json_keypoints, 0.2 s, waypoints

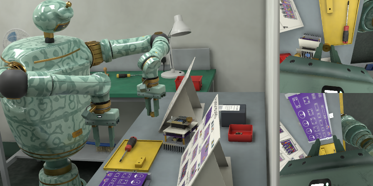R 421 -141 174, -1 -1 -100, -95 -32 1, 42. L 404 194 170, -1 1 -100, -100 0 1, 24. Base. Camera 1336 -1172 754, -56 78 -29, 82 56 -8
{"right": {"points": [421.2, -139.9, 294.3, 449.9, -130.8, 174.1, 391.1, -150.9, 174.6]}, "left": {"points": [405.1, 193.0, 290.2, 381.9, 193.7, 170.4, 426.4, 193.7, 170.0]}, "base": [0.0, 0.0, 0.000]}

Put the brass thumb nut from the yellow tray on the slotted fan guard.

{"right": {"points": [421.3, -139.8, 294.3, 450.1, -130.8, 174.1, 391.2, -151.0, 174.6]}, "left": {"points": [419.7, 233.7, 292.3, 409.6, 229.5, 172.4, 427.0, 239.2, 172.2]}, "base": [0.1, -0.2, 0.000]}
